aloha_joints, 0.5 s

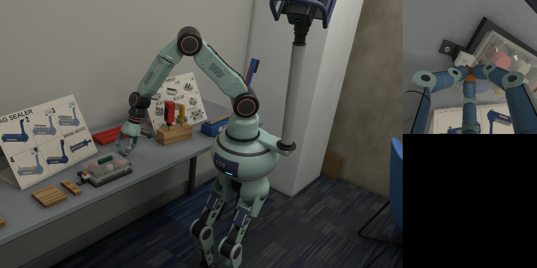R joints 44 35 111 53 23 -92, 398 -328 70, 33 -1 -94, 94 0 33, 8, tips 0 -11 145, 10 6 146, -13 7 146. Torso joints 283. Base. Camera 1352 908 920, -70 -58 -43, -67 74 8
[0.767, 0.606, 1.939, 0.931, 0.394, -1.598, 0.06, 0.000, -0.011, 0.145, 0.010, 0.006, 0.146, -0.013, 0.007, 0.146, 0.283, 0.000, 0.000, 0.000]

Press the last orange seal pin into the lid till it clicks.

[0.766, 0.634, 1.935, 0.977, 0.380, -1.648, 0.10, -0.001, 0.008, 0.134, -0.017, -0.005, 0.126, 0.016, -0.010, 0.123, 0.283, 0.000, 0.000, 0.000]
